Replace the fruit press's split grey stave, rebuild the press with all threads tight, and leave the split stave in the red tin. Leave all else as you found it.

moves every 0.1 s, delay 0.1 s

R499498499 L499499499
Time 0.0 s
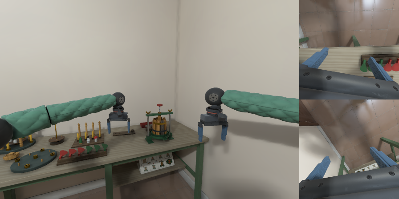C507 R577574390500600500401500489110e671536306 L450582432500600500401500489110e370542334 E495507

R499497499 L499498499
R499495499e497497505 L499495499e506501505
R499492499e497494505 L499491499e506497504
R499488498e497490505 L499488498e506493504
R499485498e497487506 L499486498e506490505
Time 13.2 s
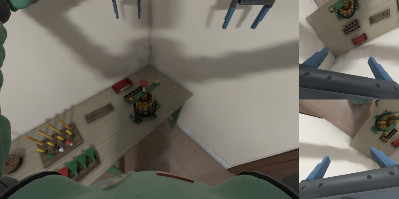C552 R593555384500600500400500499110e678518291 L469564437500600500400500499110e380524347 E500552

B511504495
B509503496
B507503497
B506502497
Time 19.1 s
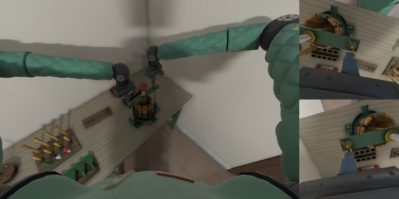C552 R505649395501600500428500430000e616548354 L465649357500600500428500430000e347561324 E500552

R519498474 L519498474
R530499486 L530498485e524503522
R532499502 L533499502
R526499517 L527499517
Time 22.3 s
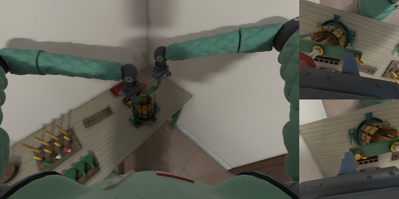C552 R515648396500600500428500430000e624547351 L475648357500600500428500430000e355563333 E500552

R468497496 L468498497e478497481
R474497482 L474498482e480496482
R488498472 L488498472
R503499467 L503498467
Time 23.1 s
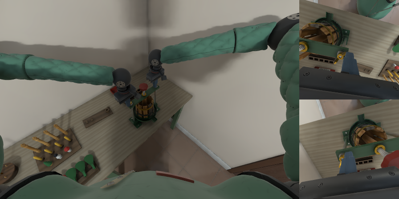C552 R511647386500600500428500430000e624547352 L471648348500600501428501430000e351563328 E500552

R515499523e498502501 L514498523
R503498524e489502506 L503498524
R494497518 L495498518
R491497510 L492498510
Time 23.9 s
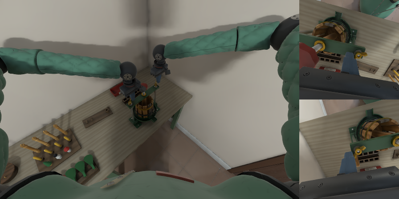C552 R515647397500600500428500430000e624546351 L474647359500600500428500430000e355562332 E500552

R503491497 L503490497
R502484494500501500540 L504483495500498500519
R493486488500505500540 L500486493500487500500
R483497484500508500540e486502507 L495494492500476500538e495502496
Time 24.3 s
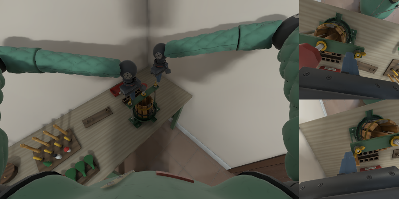C552 R515644396500600500428500431000e625545350 L475644358500600500429500430000e355561332 E500552

R485511488500506500540e484509508 L492498492500470500500e495504495
R494519496500502500520e489514506 L491499493500469500531e494507494
R500516498 L492499493500468500500e492507493
L493501494500471500500e492507493
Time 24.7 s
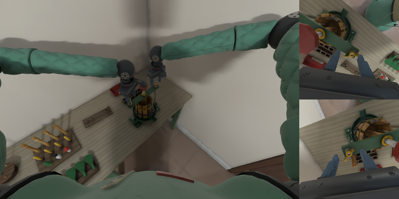C552 R510647393500600500423500436058e621546353 L472643355500600500462500407058e352562330 E500552

R502499499 L497511495500482500500e497510497
R502498499501500500472 L500520497500493500472
R501498499 L501515498
L501505499
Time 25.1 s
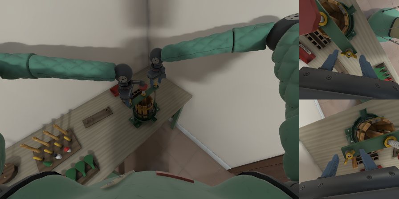C552 R510649393500600500423500436058e621547353 L470647354500600500490500401058e350565328 E500552

hold
hold
hold
L501497499
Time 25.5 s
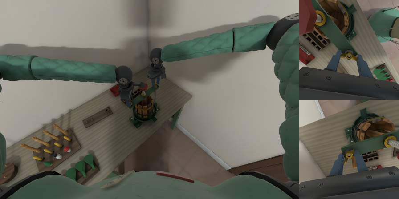C552 R510649393500600500423501436030e621547352 L470649354500600500490500401043e350566327 E500552

R501492499 L501492499
R501485499 L501486499
R501482499 L501483498
R501483498 L501482498
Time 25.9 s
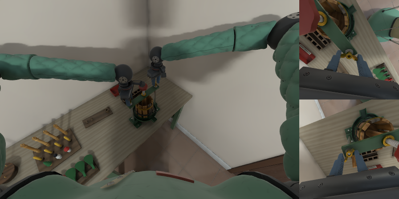C552 R510646393500600500423501436030e621545352 L470647354500600500489500401043e350565327 E500552

R501489498 L501488499
hold
hold
hold
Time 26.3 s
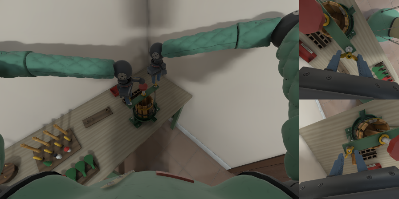C552 R510642393500600501423501436030e622544352 L470642354500600500489500401043e349563327 E500552

hold
R500499498500487500509
R500500498500474500518e495505503
R501501498500468500500
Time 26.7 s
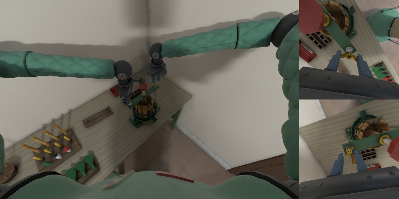C552 R510642393500600500427501431030e622544352 L470642354500600500489500401043e349563327 E500552

R501500499500468500519e494503503
R501501499500467500500
R501502499500469500500
R501511499500480500500
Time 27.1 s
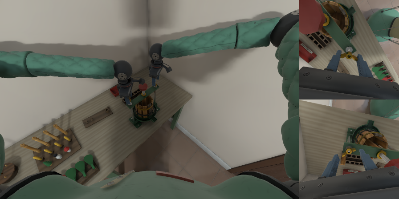C552 R510643393500600500467500405057e622544352 L470642354500600500489500401043e349563327 E500552

R501519499500490500473e491513505
R501514499
R501504499
hold
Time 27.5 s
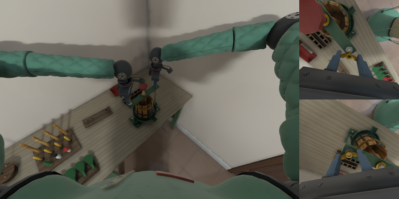C552 R510648393500600500487500401043e621546353 L470642354500600500489500401043e349563327 E500552

R501500499
R501494499
R501487499
R501482499
R501482498
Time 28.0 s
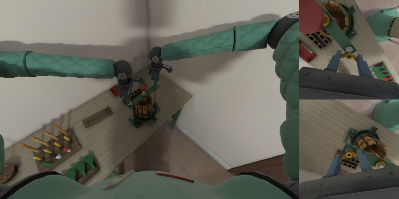C552 R510646393500600500486500401043e621545352 L470642354500600500489500401043e349563327 E500552

R501488498 L501498498
hold
hold
R501499499
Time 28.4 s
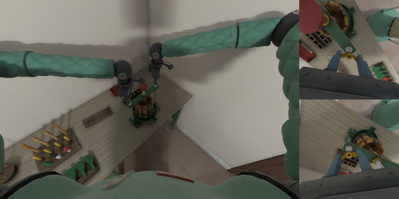C552 R510642393500600500486500401043e622543352 L470642354500600500489500401043e349563327 E500552

R501498501 L499499499
R503497513500502500500 L488501500500503500500
R505495529500504500500e490504505 L473505501500507500500e483497483
R507493546500506500500e485504508 L457509503500512500500e470496471
R507491557500508500500e480506510 L448512504500516500500e466498464
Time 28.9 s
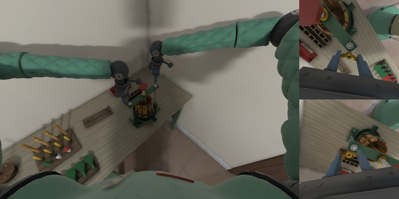C552 R511641399500600500483500401043e620543352 L464643354500600500485500401043e344562323 E500552

R508495562500510500500e476511512 L448523503500519500500e470504465
R508501560501511500500e472515513 L457533503501520500500e481509474
R510517555501512500500e470523513 L469545502501522500500e491515485
R509532546501512500500e468530513 L480552501500523500500e498517495
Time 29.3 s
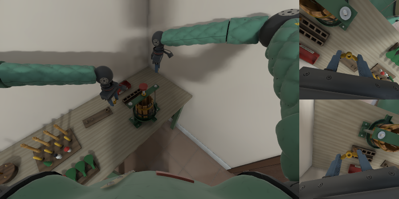C552 R514640424500600499470499405043e614546356 L444654356501600500459501409043e333563308 E500552

R507548530501512500500e470537511 L490555500500523500500e506521504
R505557519501513499500e471541509 L495558500500524500500e511522510
R503563507501513499500e473544506 L499559499500523500500e515523515
R501564501501513500500e474545504 L500558499501522500500e517526515
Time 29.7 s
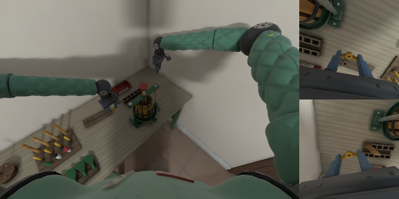C552 R516659439501600499453499412043e604558359 L438677356501600499431500428043e333571306 E500552

R500565498501513500500e473547502 L501557498501520500500e517526515
R501564498501512500500e472547501 L500553498500516500500e519525515
R501563498500511500500e470548499 L501545499500512500500e518522514
R501560499500509500500e469547497 L501536499500509500500e516519511
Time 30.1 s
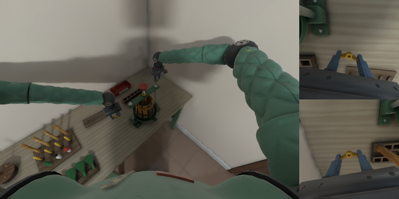C552 R516687440501600499438500422043e597574360 L437702356501600499413501451043e339581311 E500552

R501550498501507500500e470543496 L501525499e511515509
R501541498501505500500e473537496 L501516498
R501529498e475529497 L501506499501500500500
R501519498500501500519 L501501499501500500519
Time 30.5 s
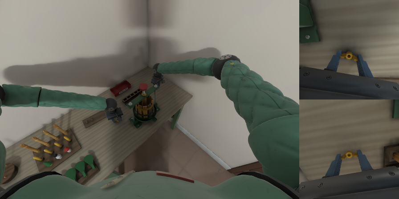C552 R516709440501600499429500429043e589588358 L437715356501600499409501458043e343586313 E500552

R501507499
hold
hold
hold
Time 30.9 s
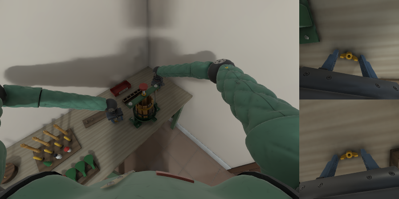C552 R516715440501600499429500430062e586592357 L438716356501600499409501458062e343587314 E500552

hold
hold
hold
R500498498
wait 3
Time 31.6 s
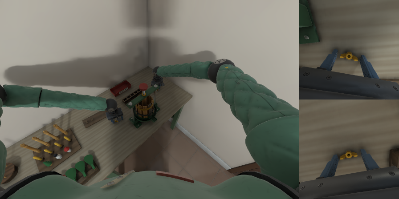C552 R516715440501600499429500430062e586592357 L438716356502600499409501458062e343587314 E500552

R501484499 L500485499
R501469498 L501469499
R504453495501501500500e513476504 L501453498500499500500e492478498
R508446487501502500503e522469503 L501443498500497500500e490473497
R514445479500503500500e530467499 L501438499500496501500e489473495
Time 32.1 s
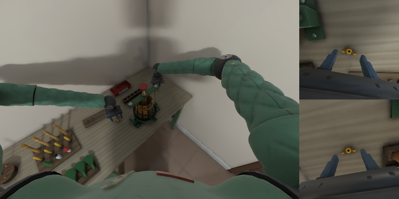C552 R517704438501600499428500430062e592585358 L438705356502600499409501458062e340581311 E500552

R519451469500504500500e536471495 L501439499500496501503e491474495
R524458462500504501500e541473490 L502438500500495500500e491474495
R526467456499504501500e541478487 L503439500499495500500e493477495
R529473453499504500500e541482484 L508439501499495501500e498478501
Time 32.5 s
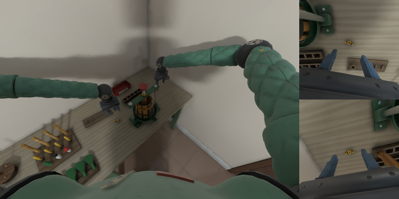C552 R524684427501600500425501434065e611568356 L437679356501600500412501452065e333569308 E500552

R530478450499504500503e541485481 L514440503500494501500e502478507
R531481449500504500500e540487479 L522444506500494500500e509480515
R530482451500504500500e537488478 L529448508500494500500e515483522
R528483454499504500500e534490478 L536452510500494501500e524485531
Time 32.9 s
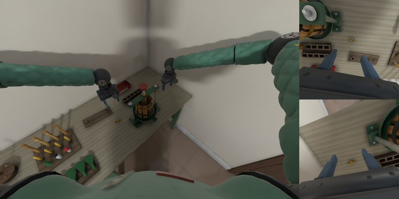C552 R536674408500600501421501439068e631559348 L443654358501600500417501445065e333559309 E500552

R525485459499503500500e529493480 L542457511500495501503e530485536
R522488464499502500500e524495482 L547464513500495500500e536488540
R518488469500502500500e520495485 L550468514500495500500e540489541
R514490475 L552470515500495500500e545489541
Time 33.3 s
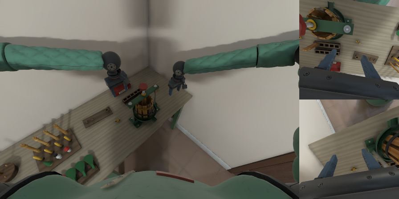C552 R546668391500600500418500442068e646554338 L459636364500600500422500438068e343552322 E500552

R512492480499501500500 L551472514500495500500e546492538
R508494486 L547481513500496500500e545495534
R504496490500501500500 L542491511500497500500e541500529
R501496496 L530507508501497500500
